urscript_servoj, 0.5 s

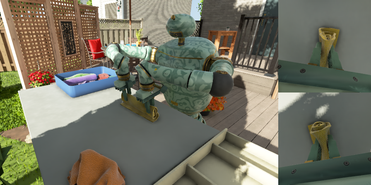R joints 120 22 -99 96 -104 106 124, 506 -66 847, -17 -1 -99, -98 -9 17, 17. L joints 111 31 -88 103 142 -118 23, 496 114 847, -18 0 -98, 98 2 -18, 17. Torso joints 150. Base. Camera 975 620 1232, -58 -72 -39, -78 62 1
servoj([2.0900, 0.3777, -1.7353, 1.6764, -1.8212, 1.8430, 2.1625]) # right
rq_move(217) # right
servoj([1.9384, 0.5412, -1.5432, 1.7898, 2.4832, -2.0510, 0.4060]) # left
rq_move(216) # left
set_torso([0.150])
set_base([0.000, 0.000, 0.0000])

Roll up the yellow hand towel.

servoj([2.0664, 0.2886, -1.7901, 1.4055, -1.7059, 1.9851, 1.8995]) # right
rq_move(232) # right
servoj([1.9412, 0.4653, -1.6003, 1.5489, 2.7075, -2.1573, 0.3158]) # left
rq_move(231) # left
set_base([0.000, 0.000, -0.0001])
